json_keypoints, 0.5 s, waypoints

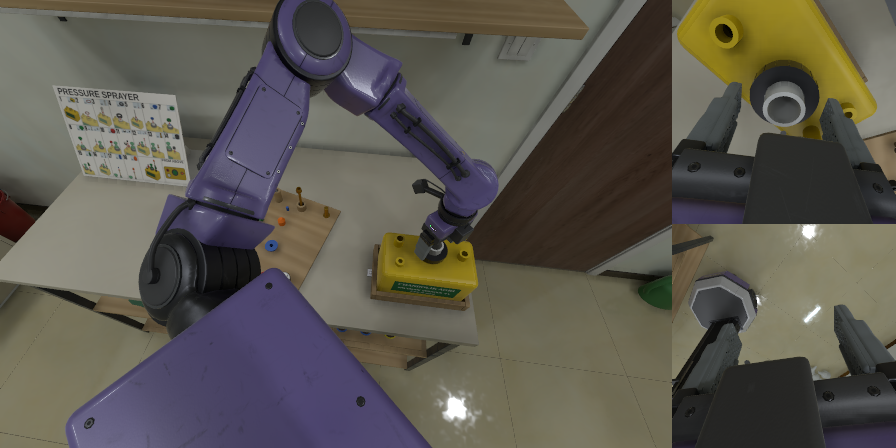R 416 -569 465, 0 0 -100, 0 -100 0, 94. L 486 135 186, 1 0 -100, -98 20 -1, 80. Base. Head 48 56. Camera 98 53 746, 37 42 -83, 74 -67 0
{"right": {"points": [416.1, -568.5, 585.2, 416.1, -511.7, 465.1, 416.2, -625.7, 465.2]}, "left": {"points": [485.4, 135.5, 306.3, 437.0, 145.0, 186.1, 535.1, 125.5, 186.6]}, "base": [0.0, 0.0, 0.000], "head": [0.839, 0.977]}

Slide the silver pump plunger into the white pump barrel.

{"right": {"points": [416.1, -568.7, 584.8, 416.1, -511.8, 464.8, 416.2, -625.8, 464.9]}, "left": {"points": [485.8, 134.9, 322.7, 454.7, 95.9, 202.6, 517.8, 173.6, 202.8]}, "base": [0.2, 0.0, 0.000]}
